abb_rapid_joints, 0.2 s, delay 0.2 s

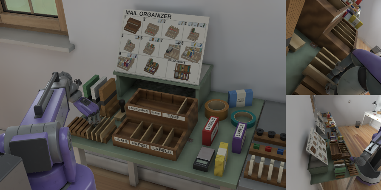R joints -30 76 112 -32 -96 122, 566 176 836, 0 0 -100, 0 -100 0, 3, tips 15 38 122, 24 57 122, 6 56 123, -8 31 78, -18 32 70. Torso joints 676. Base. Camera -531 -626 1822, 75 38 -54, 41 -91 -7
MoveAbsJ [-29.7,76.5,112.4,-31.7,-95.7,122.1], vmax, fine, tool0;
g_MoveTo 2.9;
Set_thumb [15.3,38.5,122.1];
Set_index [23.8,56.7,121.6];
Set_middle [6.2,56.0,123.1];
Set_ring [-8.2,31.1,77.7];
Set_little [-17.9,32.2,69.6];
Set_torso [675.7];
Set_base [0.0,0.0,0.0];

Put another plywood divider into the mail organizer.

MoveAbsJ [-29.6,77.6,109.1,-31.8,-96.6,121.5], vmax, fine, tool0;
g_MoveTo 0.0;
Set_thumb [16.2,48.1,119.0];
Set_index [22.8,52.4,120.5];
Set_middle [6.3,50.0,120.1];
Set_ring [-8.2,29.5,71.1];
Set_little [-16.2,30.5,62.5];
Set_base [0.1,0.1,0.0];
